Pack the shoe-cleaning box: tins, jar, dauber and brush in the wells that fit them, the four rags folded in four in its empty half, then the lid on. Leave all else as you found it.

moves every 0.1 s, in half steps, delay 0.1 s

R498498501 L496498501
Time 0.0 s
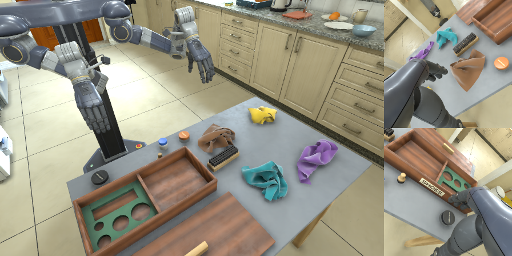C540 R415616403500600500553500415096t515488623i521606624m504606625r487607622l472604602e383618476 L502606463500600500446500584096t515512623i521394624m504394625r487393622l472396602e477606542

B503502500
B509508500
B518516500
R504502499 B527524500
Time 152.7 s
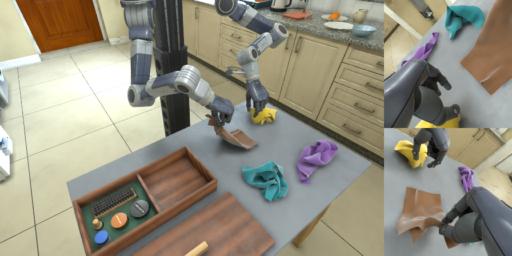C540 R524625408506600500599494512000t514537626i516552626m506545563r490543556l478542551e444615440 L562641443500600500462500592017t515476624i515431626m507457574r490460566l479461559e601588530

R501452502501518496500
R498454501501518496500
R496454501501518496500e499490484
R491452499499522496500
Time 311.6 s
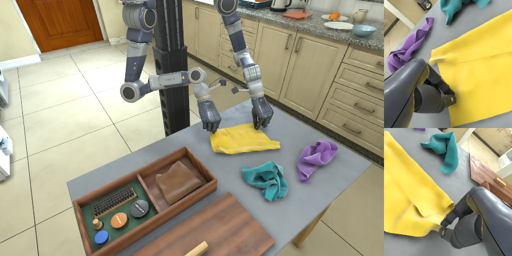C540 R518650421502600495538495408000t514534624i517547624m507545563r490543556l478542551e431620459 L569659438499600501459498591000t515458626i517447626m507456574r491460566l479461559e566618539

Lt501490496i502513495m500501499r499500499
Lt502479492i504522491m500500497r500500497l500500497
Lt504471487i506529486r500500497l501500497
Lt504471487m500500497r500500497
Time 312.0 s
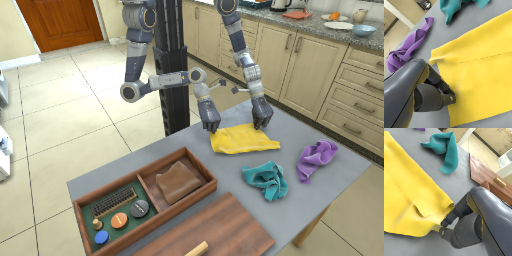C540 R518650421502600495538495408000t514534624i517547624m507545563r490543556l478542551e431620459 L569659438499600501459498591000t514457625i517449625m507456572r490460563l479461557e566618539

Lt504470487i506528485m500500497r500500497l501499498
Lt505469487i506528485m500500497r500500497l500500498
Lm500500497r500500497l500500498
Lm500500497r500500497l500500498
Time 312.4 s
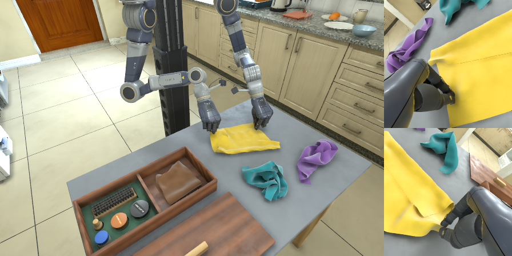C540 R518650421502600495538495408000t514534624i517547624m507545563r490543556l478542551e431620459 L569659438499600502459498591000t513457625i517450625m507456569r490460560l479460555e566618539

Lm500500497l500499498
Lm500500497r500499498l500499498
Lm500500497l500499498
hold
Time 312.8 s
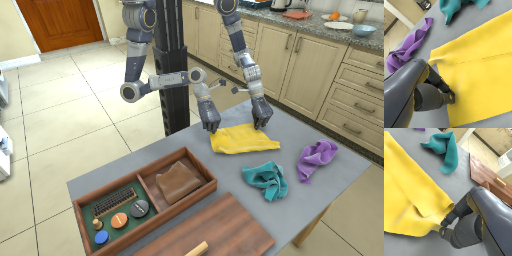C540 R518650421502600495538495408000t514534624i517547624m507545563r490543556l478542551e431620459 L569659438499600502459498591000t513457625i517450625m507456565r490460557l478459552e566618539

Lm500499498r499499499l500499499
L503502503
L501498504r500498499
L501492504
L499486503r500498499
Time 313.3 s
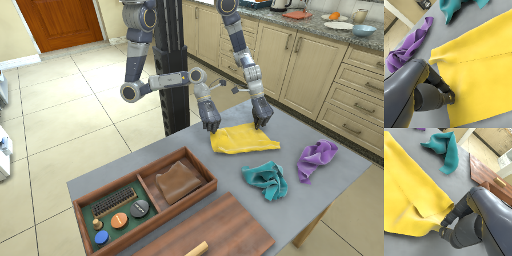C540 R518650421502600495538495408000t514534624i517547624m507545563r490543556l478542551e431620459 L569659438499600502459498591000t512457625i517450625m507455563r490458556l478458551e566618539

L498482501
L498484501
L498490501
Lt503500499i500499500m500501503r500502503l501501503
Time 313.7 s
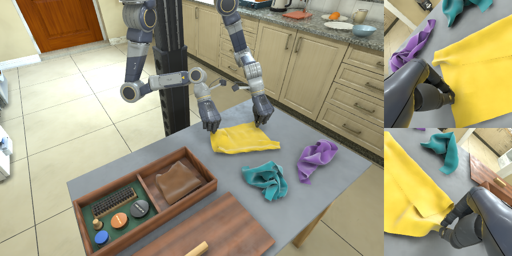C540 R518650421502600495538495408000t514534624i517547624m507545563r490543556l478542551e431620459 L569656438499600502459498591000t512457625i517450625m507455563r490457556l478458551e566618539

Lm500502506r500502506l501502505
Lm500501507r500502507l501502506
Lt503487495i502513495m500500499r500499500l500500499
L499500503500502500500t502490497i501509497r500500498l500500498
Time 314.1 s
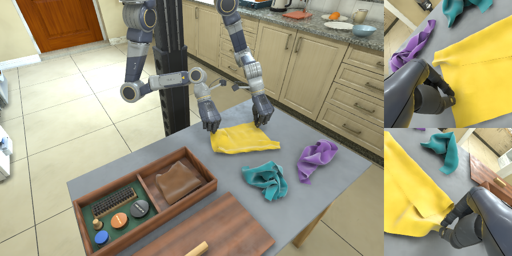C540 R518650421502600495538495408000t514534624i517547624m507545563r490543556l478542551e431620459 L569656438499600502459498591000t513459625i517448626m507456569r490459562l479460556e567618538

L498500507498514501500t502500499i501499500m500500498r500500498
L498498513498526501500t502515500i499484501m500501505r500502503l500500503
L499498515498532501500t501524500i498475501m500500506r500501505l500500504
L498498513498532501500t500522500i498478500m500500506e541476520
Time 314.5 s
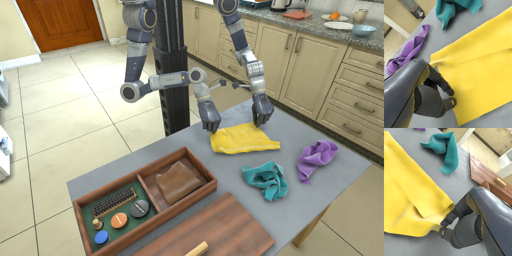C540 R518650421502600495538495408000t514534624i517547624m507545563r490543556l478542551e431620459 L569656440499600501472498596003t515466625i516440626m507457569r490460562l478460556e569617541

L498498511497532499500t500512499m500500502r500499503e542474518
L496498512498532501500m499500502r500500502l500500502e539474516
L496500514498530501500t500501500e537472515
Re503502509 L498500513498530501500i500501499m500500501
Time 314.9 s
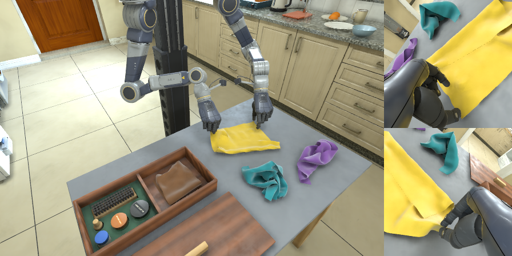C540 R518650421502600495538495408000t514534624i517547624m507545563r490543556l478542551e431620459 L569656443500600500499500600029t515483624i515423626m506457574r490460566l478460559e579610546

L498498513498532501500l501501501
L498498513498532501500t500499500i500501500
L498498513498530501500
L498498511498528501500
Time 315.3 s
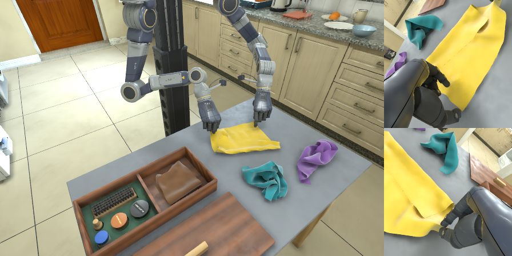C540 R518650421502600495538495408000t514534624i517547624m507545563r490543556l478542551e431621460 L569656445499600499523502597028t515483624i515424625m506457574r490460566l479461560e587603548

L498498507498516501500
hold
L498500501500500500500
hold
L496502501
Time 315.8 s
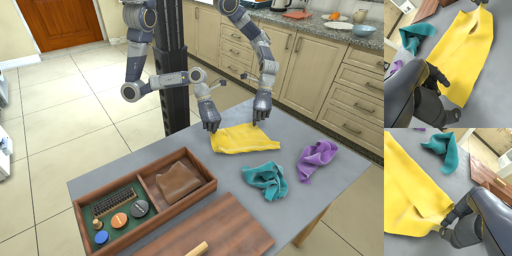C540 R518650421502600495538495408000t514534624i517547624m507545563r490543556l478542551e431621460 L569655446499600498530502595028t515483624i515424626m506457574r490460566l479461560e589601548

L494508502
L494516502
L494520502
L494518502
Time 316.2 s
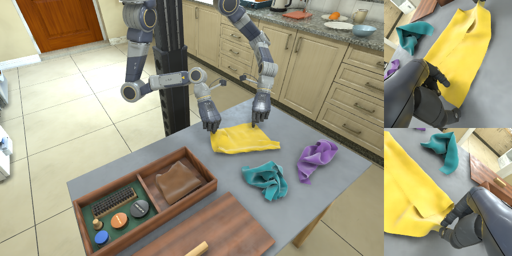C540 R518650421502600495538495408000t514534624i517547624m507545563r490543556l478542551e431621460 L568659446499600498530502595028t515483624i515424626m506457574r490460566l479461560e588602548

hold
hold
Lt501500500
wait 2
L498504501t501495501i500505500
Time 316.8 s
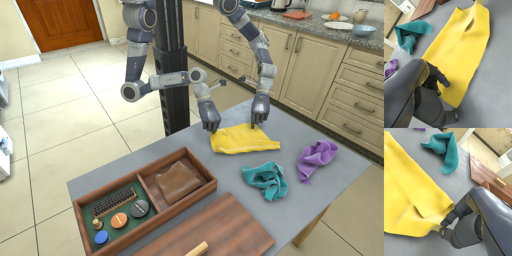C540 R518650421502600495538495408000t514534624i517547624m507545563r490543556l478542551e431621460 L567659446499600498530502595028t514483624i515424626m506457574r490460566l479461560e587602548

hold
Lt501495500i500506500
L498506501t501494500i500506500
Lt501493500i500506500
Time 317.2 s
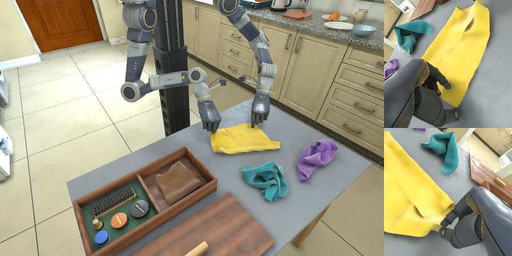C540 R518650421502600495538495408000t514534624i517547624m507545563r490543556l478542551e431621460 L567659446499600498530502595024t514482625i515430626m506457574r490460566l479461560e588602548

Li500506500
Lt500492500i500506500
Lt500491499i500506500
Lt501490499i501506500
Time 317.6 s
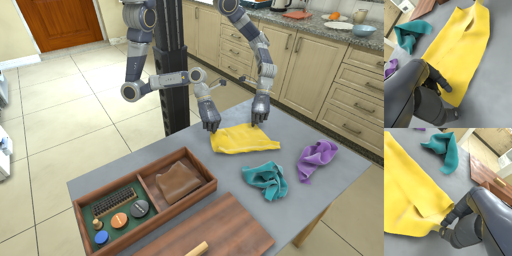C540 R518650421502600495538495408000t514534624i517547624m507545563r490543556l478542551e431621460 L567659446499600499530501595019t514481625i515437626m506457574r490460566l479461560e588602548

Lt501489499i501506500
Li501506500
Lt501490499i501506500
Lt501490499i501507499
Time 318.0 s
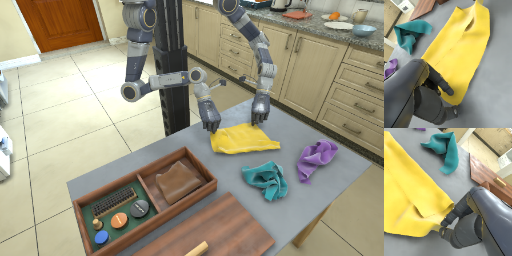C540 R518650421502600495538495408000t514534624i517547624m507545563r490543556l478542551e431621460 L567659446499600499530501595012t515477625i516445626m506457574r490460566l479461560e588602547

Lt501490499i501507498
Lt500490499i500506498
Lt500490499
Lt500490499i500501500
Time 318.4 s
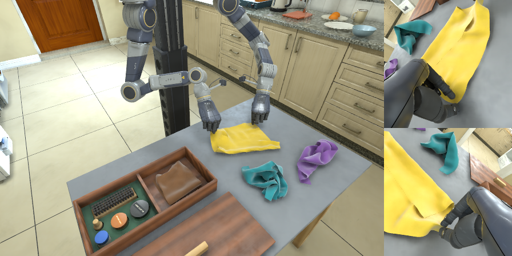C540 R518650421502600495538495408000t514534624i517547624m507545563r490543556l478542551e431621460 L567659446499600499530502595003t515472625i517453624m506457574r490460566l479461560e588602547

Lt500490499
Lt500489499
Lt500490499
Lt501489499
